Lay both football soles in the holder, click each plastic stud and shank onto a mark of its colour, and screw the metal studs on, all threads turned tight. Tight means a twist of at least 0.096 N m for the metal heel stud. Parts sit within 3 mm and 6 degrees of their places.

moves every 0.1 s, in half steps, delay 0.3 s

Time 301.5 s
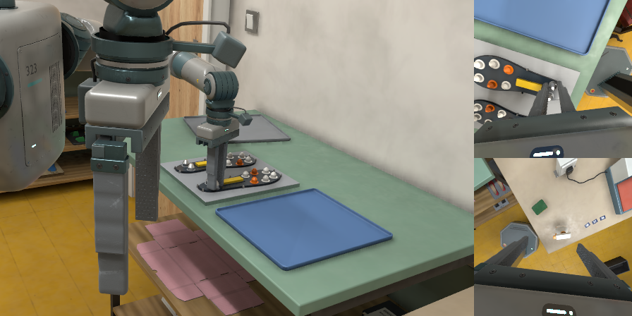C521 R478574367500600500495500400128e399492337 L495646571500600500447500415023e448574641

L497490501500358500500
L497496501500354500500
L498498499500352500500
L498500499500352500500
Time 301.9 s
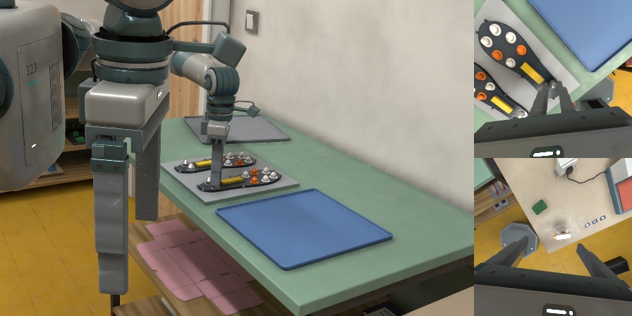C521 R478574367500600500495500400128e399492337 L495643571500600500503500400023e448573641

L498500499500354500500
L497498501500354500500e501502498
L497498501500354500500
L497498501500352500500
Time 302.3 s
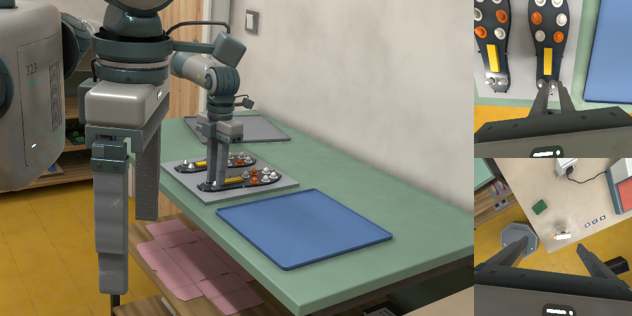C521 R478574367500600500495500400128e399492337 L495643571499600500576501435023e448574641

L498498499500352500500
L498498499500354500500
L500498500500354500500
L500500500500354500500
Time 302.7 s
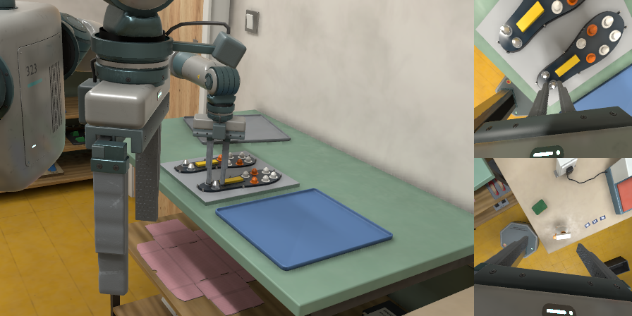C521 R478574367500600500495500400128e399493337 L495643571499600500599501513023e447575641

L497500501500352500500e498504499
L497498501501352498500
L497498501501354498500
L499498502500354500500
